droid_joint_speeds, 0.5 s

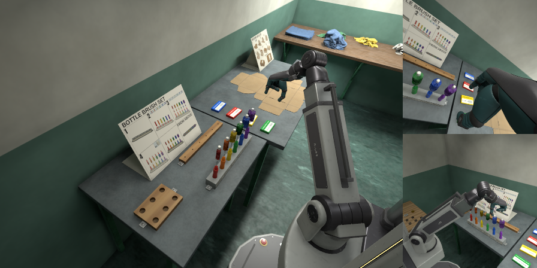R joints 49 126 53 19 -94 -26, 442 -340 339, 0 0 -100, 96 -27 0, 36, tips 15 10 122, 16 84 123, 6 36 87, -8 32 78, -18 32 70. Torso joints 503. Base. Camera 225 592 874, 39 -64 -66, -82 -57 6

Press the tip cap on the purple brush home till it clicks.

done
